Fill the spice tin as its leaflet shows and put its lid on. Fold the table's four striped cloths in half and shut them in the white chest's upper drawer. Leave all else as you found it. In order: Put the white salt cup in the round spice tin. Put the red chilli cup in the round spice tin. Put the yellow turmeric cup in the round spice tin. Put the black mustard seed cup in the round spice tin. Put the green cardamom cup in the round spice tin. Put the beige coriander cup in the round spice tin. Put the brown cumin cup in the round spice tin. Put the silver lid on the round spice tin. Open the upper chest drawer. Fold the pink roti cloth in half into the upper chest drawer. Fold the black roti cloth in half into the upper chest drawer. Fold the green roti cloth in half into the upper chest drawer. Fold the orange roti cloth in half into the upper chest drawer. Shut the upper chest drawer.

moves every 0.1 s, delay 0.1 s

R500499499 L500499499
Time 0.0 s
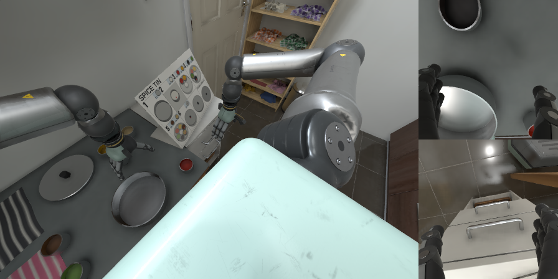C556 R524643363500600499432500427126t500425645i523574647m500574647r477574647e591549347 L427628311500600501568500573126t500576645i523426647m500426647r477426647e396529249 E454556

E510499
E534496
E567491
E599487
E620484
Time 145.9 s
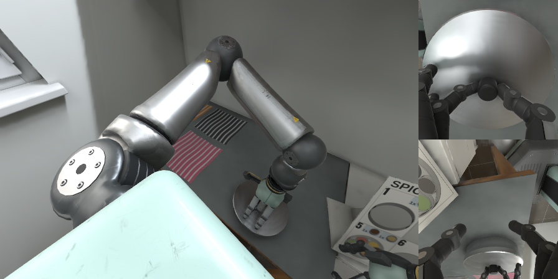C548 R593630251478595521432500427061t500459645i523604628m500537647r477602629e629538168 L551634294500600500562501579025t500521644i523422645m500479646r477419644e509532346 E545548

Lt500501500
Lm500500499
Lt500505500i500498499m500496500r500499499
Lt500509500i500488494m500492500r500489493
Lt500511501i500483491m500492501r500486492
Lt500511501i500486492m500495501r500487491
Lt500509501i500488491r500488491
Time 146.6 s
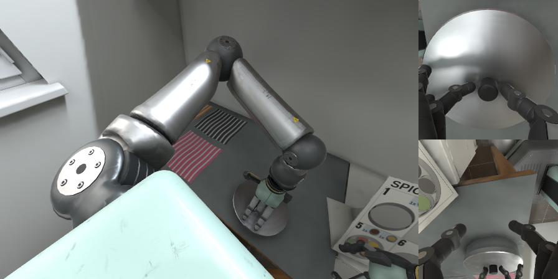C548 R593630251478595521432500427061t500459645i523604628m500537647r477602629e629538169 L551634294500600500562500579040t500529644i523409638m500472646r477408638e509532346 E545548

Lt500507501i500492494r500495496
Lt500503501i500492493r500492493
Lt500496500i500496497m500507499r500494495
Lt500486497i500502502m500520494r500498498
Lt500476494i500506505m500532488r500503502
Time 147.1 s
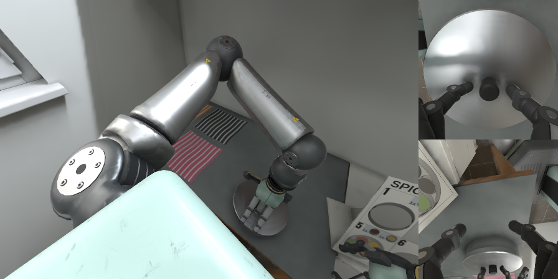C548 R593630251478595521432500427061t500459645i523604628m500537647r477602629e629538169 L551634294500600500562500579042t500533645i523398630m500474646r477400632e509532346 E545548

Lt500499501i500499499m500493502r500498498
Lt500507502m500485504
Lt500509502m500483503
L499500501t500508502m500492501
Lt500506501r500499499
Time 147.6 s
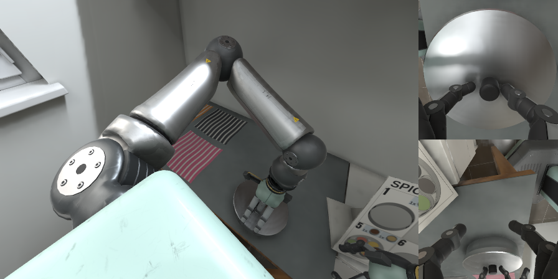C548 R593630251478595521432500427061t500459645i523604628m500537647r477602629e629538169 L551634294500600500562500579041t500529644i523398630m500470647r477398630e509532346 E545548

Lt500505501
Lm500502500
hold
Lt500506501m500499500
L499498501t500511501m500495500
L499495501t500515500m500491500
L499487500m500490500
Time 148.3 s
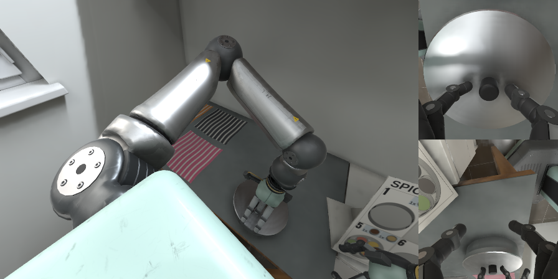C548 R593630251478595521432500427061t500459645i523604628m500537647r477602629e629538169 L551634294500600500562500579053t500537646i523398629m500467647r477398629e509531346 E545548

L498479499t500504499m500493500
L498476499e493482498
L499476500t500498500
L499483500
L499490500
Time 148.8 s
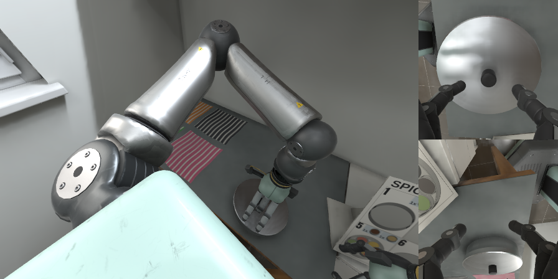C548 R593630251478595521432500427061t500459645i523604628m500537647r477602629e629538169 L551622294500600500562500579067t500543645i523398629m500459647r477398629e506523345 E545548

hold
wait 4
L498500500
hold
L498500499
hold
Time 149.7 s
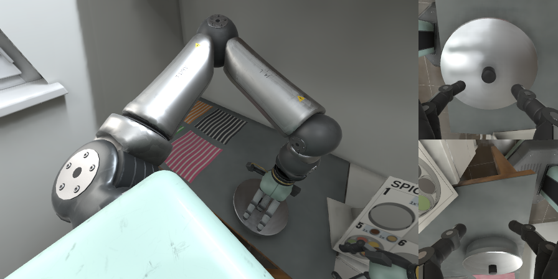C548 R593630251478595521432500427061t500459645i523604628m500537647r477602629e629538168 L551621294500600500562500579066t500543645i523398629m500459647r477398629e505523345 E545548

hold
B499500500
B493499502
B481496506
L497498499 B467493510
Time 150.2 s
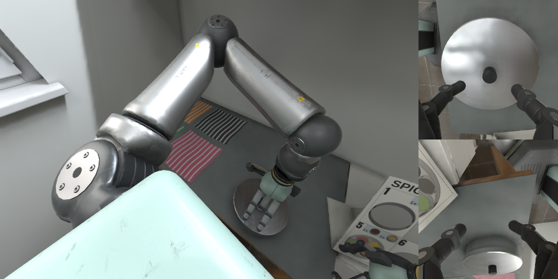C548 R593630250477595520432499427061t500459645i523604628m500537647r477602629e628537167 L550622293499600499562501579066t500543645i523398629m500459647r477398629e504522343 E545548

R496497496501500500500 L496497497501500499500 B455491514
B446489516
B442488517
B440487518
B443488518
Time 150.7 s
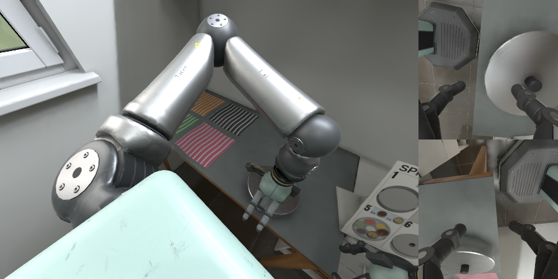C548 R593630251477595521432500427061t500459645i523604628m500537647r477602629e628538166 L550621294500600500562500579066t500543645i523398629m500459647r477398629e503522342 E545548

B448489516
B457492513
B469494510
B482496506
hold
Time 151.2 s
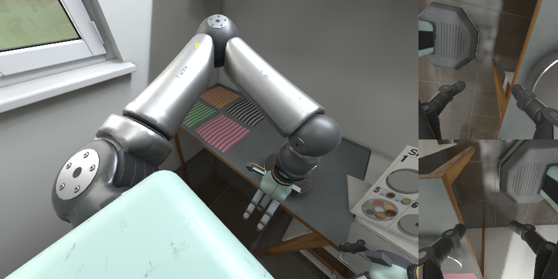C548 R594630252477595521432500427061t500459645i523604628m500537647r477602629e631538170 L551621295500600500562500579066t500543645i523398629m500459647r477398629e506523346 E545548

hold
hold
hold
hold
hold
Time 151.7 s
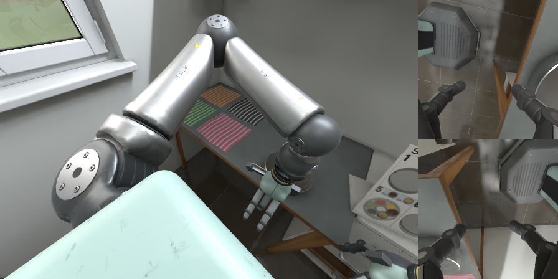C548 R593630251477595521432500427061t500459645i523604628m500537647r477602629e629538167 L550622294500600500562500579066t500543645i523398629m500459647r477398629e505522344 E545548

hold
hold
E499501
E486504
E459509
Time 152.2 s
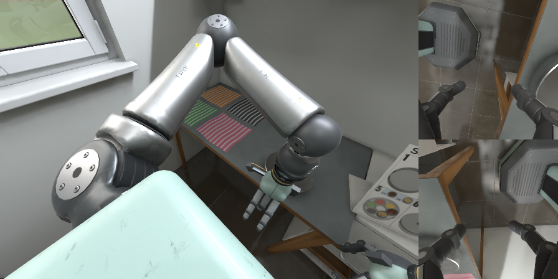C548 R593630251477595521432500426061t500459645i523604628m500537647r477602629e629538168 L550621294500600500561500579066t500543645i523398629m500459647r477398629e505522345 E545548

E425517
E395523
E378527
E378527
E396523
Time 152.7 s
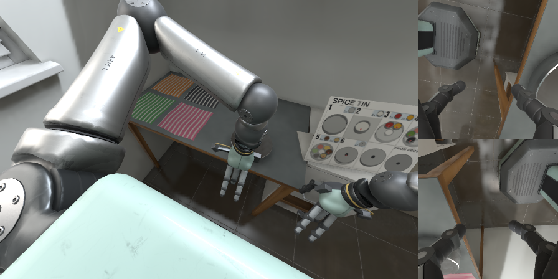C555 R570628296470595507479500402061t500459645i523604628m500537647r477602629e643535243 L511619311500600500513500599066t500543645i523398629m500459647r477398629e446520332 E514555

E428516
hold
hold
hold
hold
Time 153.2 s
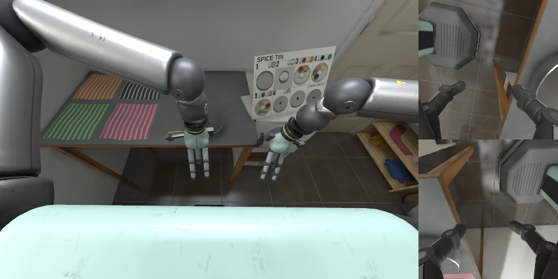C558 R552627311469595499503500400061t500459645i523604628m500537647r477602629e636534278 L491618312500600500488500599066t500543645i523398629m500459647r477398629e423519316 E500558

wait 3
Rt500498501i500498501m500502500r500500499
Rt500492502i500491507m500512502r500493505
Rt500478503i500483513m500523502r500482512
Rt500470501i500478514m500526501r500482512
Rt500473498i500479512m500525498r500482509
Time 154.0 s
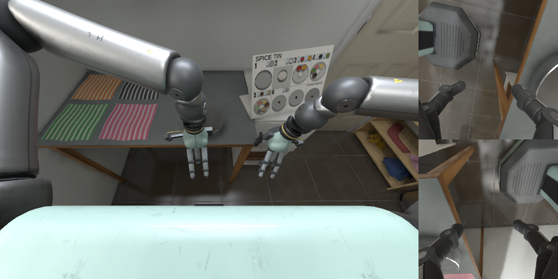C558 R552627312469595499504500400089t500446648i523593637m500553649r477588640e636534278 L491618312500600500488500599066t500543645i523398629m500459647r477398629e423519316 E500558

Ri500485507
Rm500509498
hold
Ri500498500r500500499
R500499499t500503500i500495501m500497500r500496500
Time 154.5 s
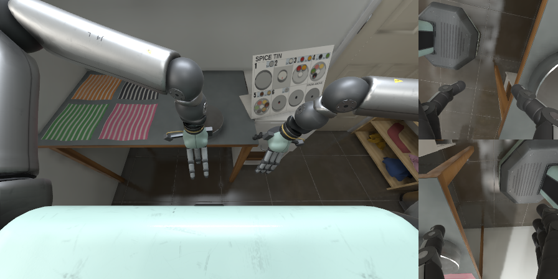C558 R552627312469595499504500400126t500425645i523575646m500573647r477574647e636534278 L491618312500600500488500599066t500543645i523398629m500459647r477398629e423519316 E500558

R502499500501500499500t500507500i500492501m500493500r500493500
R508500503503501498500t500510500i500490500m500490499r500490500
R517502506505501496500t500510500i500489500m500490500r500490500
R525504509507502493500t500509500i500489500m500490500r500489500
R531505512509502492500t500507500i500490500m500490500r500489500
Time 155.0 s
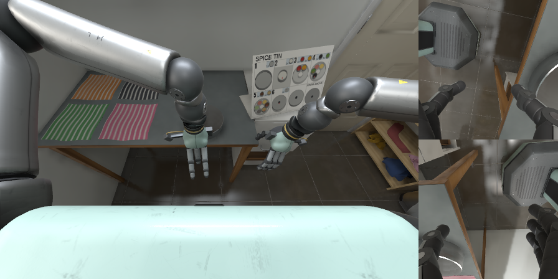C558 R557627314473596504503505400108t500436645i523561647m500562647r477562647e638536275 L491618312500600500488500599066t500543645i523398629m500459647r477398629e423519316 E500558

R534505513510502491500t500506500i500489500m500489500r500489500
R536505513510503491500t500506500i500489500m500489500r500489500
R535505514510503491500t500507499i500489500m500489500r500489500
R536506514511503490500t500508499i500489500m500489500r500488500
R535507514511502491500t500509499i500489500m500489500r500488500
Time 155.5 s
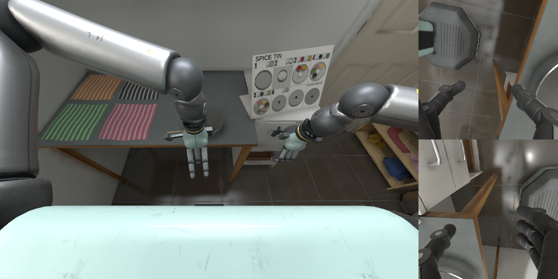C558 R577631323489597523500523403083t500445646i523545647m500546647r477546647e643541265 L491618312500600500488500599066t500543645i523398629m500459647r477398629e423519316 E500558

R533509513511502493500t500509500i500488500m500489500r500488500
R530514513513502495500t500510500i500490500m500490500r500494500
R526518512515501497500t500510500i500495500m500495500r500495500
R524521512516500498500t500510500i500497500m500496500r500496500
R523524512516500499500t500510500
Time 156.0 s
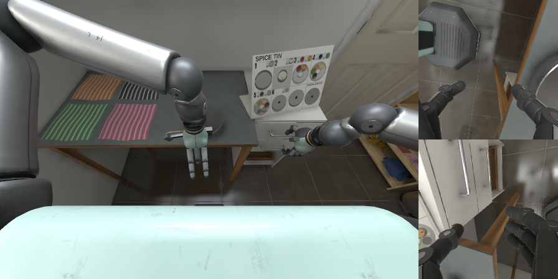C558 R594639331499589545501545411058t500457645i523532647m500533647r477533647e647550248 L491618312500600500488500599066t500543645i523398629m500459647r477398629e423519316 E500558

R524525512517500500500t500501500i500498500r500499500
R524524512517500500500t500509499i500494499m500493499r500494499e502506480
R524524513518500500500t500502500i500499500m500499500r500499500e500503496
R521525515518500500500t500505500e499505513
R517524516518500500500i500502500r500502500e497511526
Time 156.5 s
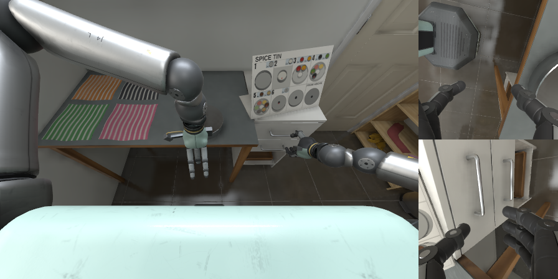C558 R608654340500569572501572431046t500466645i523529647m500529647r477529647e647555242 L491618312500600500488500599066t500543645i523398629m500459647r477398629e423519316 E500558

R511522517517499500500e495519531 Le500501500
R506520516516499501500e493525531
R504520516516500501500e490532531
R501515511511500500500
R499506505506500500500
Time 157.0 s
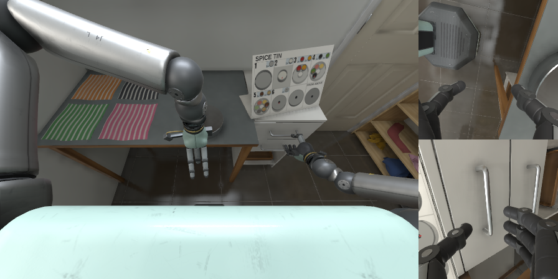C558 R613664347499550586501586450045t500468645i523530647m500530647r477530647e644566255 L491618312500600500488500599066t500543645i523398629m500459647r477398629e423519316 E500558

R498501501
R498499500
hold
hold
hold
Rm500499500
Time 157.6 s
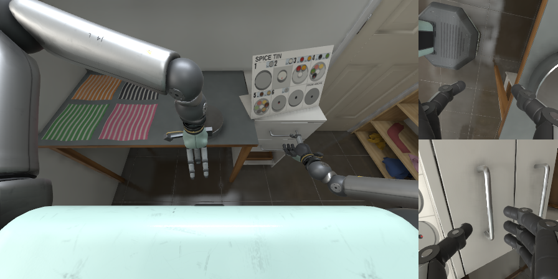C558 R613665349499547588500588453045t500468645i523530647m500530647r477530647e643568256 L491618312500600500488500599066t500543645i523398629m500459647r477398629e423519316 E500558

R499499500t500504500i500496500m500495500r500496500
R499501502t500505500i500495500m500494500r500495500
R499504506t500505500i500495500m500494500r500495500
R499507510t500505500i500495500m500495500r500495500
R499508512t500505500i500495500r500495500
R499508513t500504499i500498500m500497499r500498500
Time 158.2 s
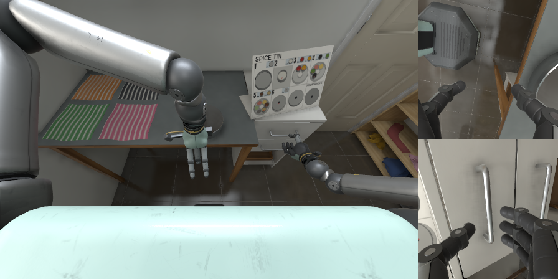C558 R613668353499547588500588453031t500474645i523523647m500522647r477524647e642570260 L491618312500600500488500599066t500543645i523398629m500459647r477398629e423519316 E500558

R499507511t500514495i500493498m500492497r500493498
R499506509t500501500i500499500m500499500r500499500
R499504509t500509498i500495499m500496499r500495499
R500503508t500496502i500502501m500503501r500501501
R499503507
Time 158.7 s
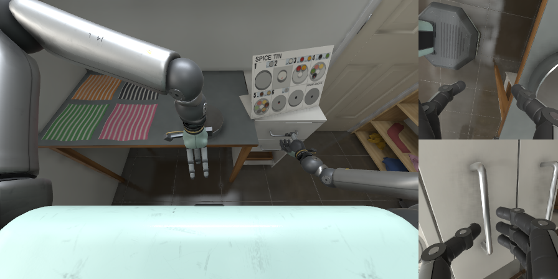C558 R613672358499547588500588453019t500482643i523519646m500518646r477519646e640573264 L491618312500600500488500599066t500543645i523398629m500459647r477398629e423519316 E500558

R499503507i500502501
R499503507
R500503507
R499502507
R499501506
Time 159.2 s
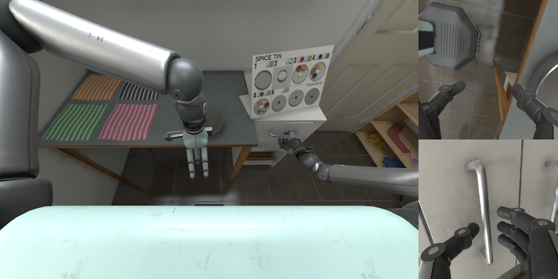C558 R613674363499547588500588453025t500478645i523521647m500521646r477521646e638576267 L491618312500600500488500599066t500543645i523398629m500459647r477398629e423519316 E500558

R499501504
hold
R500499500
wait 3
Rt500503500i500496500m500497500r500497500
Rt500504500i500495500m500496500r500495500
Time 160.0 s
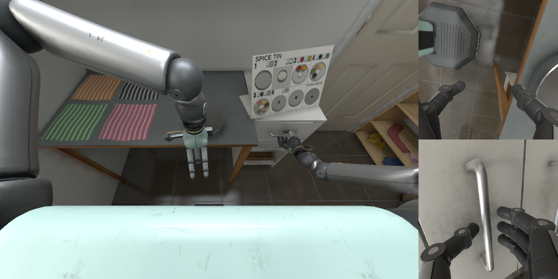C558 R613675364499547588500588453023t500479645i523520647m500520646r477519647e637576268 L491618312500600500488500599066t500543645i523398629m500459647r477398629e423519316 E500558

Rt500505500i500494500
Rt500504500i500494500m500496500r500495500
Rt500504500i500494500m500496500r500495500
Rt500504500i500494500m500496500r500495500
Rt500504500i500494500m500496500r500495500
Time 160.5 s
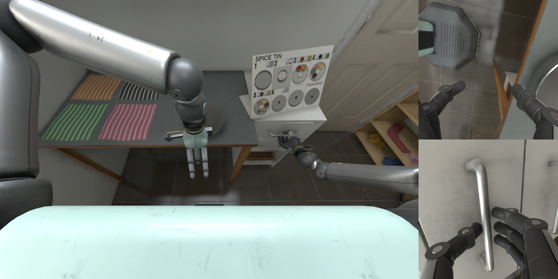C558 R613675364499547588500588453013t500484645i523512647m500514646r477513647e637576268 L491618312500600500488500599066t500543645i523398629m500459647r477398629e423519316 E500558

Rt500504500i500494500m500496500r500495500
Rt500504500i500494499m500496500r500495500
Rt500499500m500496500r500495500
Rt500499500i500497500m500496500r500495500
Ri500499500m500496500
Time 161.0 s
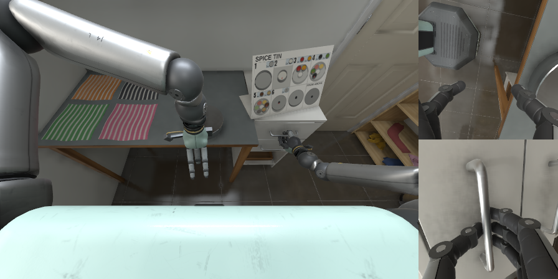C558 R613675364499547588500588453004t500485645i523506647m500507646r477505647e637576268 L491618312500600500488500599066t500543645i523398629m500459647r477398629e423519316 E500558

Rm500496500
Rt500506498i500496498m500498499r500497498
Rt500519491i500490495m500493496r500490495
Rt500528484i500484492m500487493r500485492
Rt500529482i500483491m500486492r500483491
Rt500526484i500483491m500486492r500484491
Rt500521487i500486493m500488494r500486493
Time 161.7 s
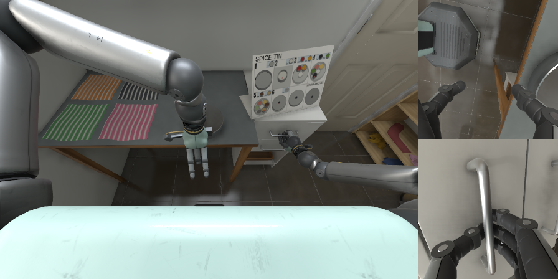C558 R613675365499547588500588453000t500495641i523499644m500505645r477499644e637576268 L491618312500600500488500599066t500543645i523398629m500459647r477398629e423519315 E500558

hold
Ri500489495r500489495
Rm500484492
Ri500489494m500483492r500489494
Rt500520488
R499497493 L499499498
R499497491
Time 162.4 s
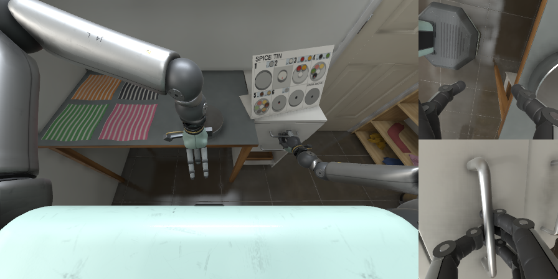C558 R612675365499547588500588453000t500496641i523498644m500507646r477498644e637576267 L491618312500600500488500599066t500543645i523398629m500459647r477398629e423519315 E500558

R499497487i500488494
R499498481r500488494
R499498474
R499497470t500521487i500488493
R499497468m500482491
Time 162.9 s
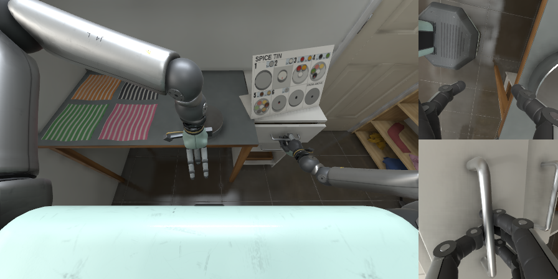C558 R612675357499547588500588453000t500496641i523497644m500507646r477497644e639576264 L491618312500600500488500599066t500543645i523398629m500459647r477398629e423519315 E500558

R499498468
R499498468r500488493
R499498468
R499498468e504496492
R499498467r500489494e504497490
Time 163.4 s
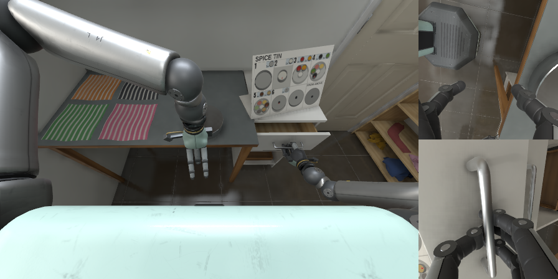C558 R613675343499547588500588453000t500496641i523496644m500507646r477496644e641574258 L491618312500600500488500599066t500543645i523398629m500459647r477398629e423519315 E500558

R499498467r500490494e504499486
R499498467e503500486
R499498467
R499497468
R499498468t500522486r500491495
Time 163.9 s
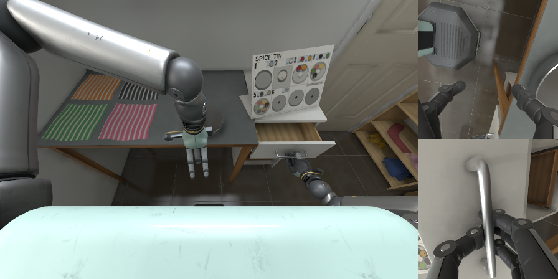C558 R613675327499547588500588453000t500497641i523496643m500507646r477496643e642574252 L491618312500600500488500599066t500543645i523398629m500459647r477398629e423519315 E500558

R499498468i500490495
R499498468
R499498468m500481491
R499498468t500522485
R499498471e501501489
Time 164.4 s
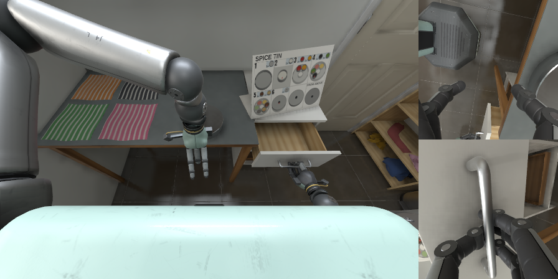C558 R613675315499547588500588453000t500497641i523496644m500508647r477496643e643574248 L491618312500600500488500599066t500543645i523398629m500459647r477398629e423519316 E500558

R499498477i500491495e501501489
R499498483r500491496e501500492
R499498489r500492496e501499495
hold
Rt500521486
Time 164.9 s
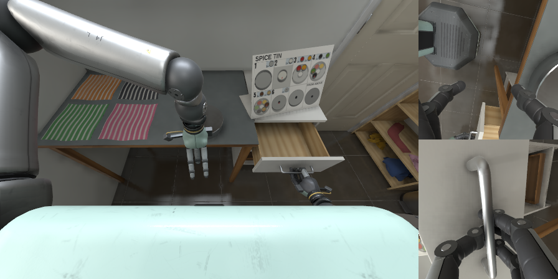C558 R613675310499547588500588453000t500497641i523495644m500508647r477495644e643574245 L491618312500600500488500599066t500543645i523398629m500459647r477398629e423519316 E500558

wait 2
R499498492
R499498490
R499498489
R499498489
Rt500522485
